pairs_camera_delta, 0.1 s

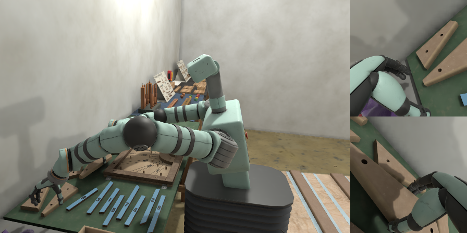R -375 215 1185, -4 95 32, -98 -10 18, 60, tips 13 4 105, 18 76 106, 4 78 106. L -439 297 854, -3 95 33, 100 4 -2, 68, tips 13 1 104, 18 -79 106, 3 -79 105. Base. Camera 638, 4 -95 -32

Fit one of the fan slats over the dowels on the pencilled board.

R: position x=+21 y=-30 z=+20 rotation rx=+0.2 ry=-4.3 rz=-1.5 grip=-15 thumb thumb_x=+0 thumb_y=+19 thumb_z=-1 index index_x=+0 index_y=-10 index_z=+0 middle middle_x=+0 middle_y=-8 middle_z=+0 | L: position x=+0 y=+0 z=+0 grip=+1 thumb thumb_x=+0 thumb_y=+0 thumb_z=+0 index index_x=+0 index_y=+0 index_z=+0 middle middle_x=+0 middle_y=+0 middle_z=+0 | base forward=+0 left=+0 turn_left=+0.0
